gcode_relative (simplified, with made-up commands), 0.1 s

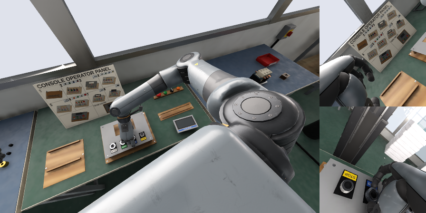R 368 -17 55, -1 1 -100, -90 44 1, 15, tips 17 26 108, 26 70 109, 6 44 75, -13 41 66. L 419 393 291, 0 0 -100, -91 42 0, 19, tips 18 -21 108, 26 -70 109, 6 -44 75, -13 -40 67. Base. Head -33 57. Camera 109 -38 715, 45 -29 -84, -54 -84 0

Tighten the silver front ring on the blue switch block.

T1 G91 G1 X-0.6 Y-0.1 Z0.1 A0.0 B0.0 C11.0 S13.1
T2 G91 G1 X0.0 Y0.0 Z0.0 A0.0 B0.0 C0.0 S19.5
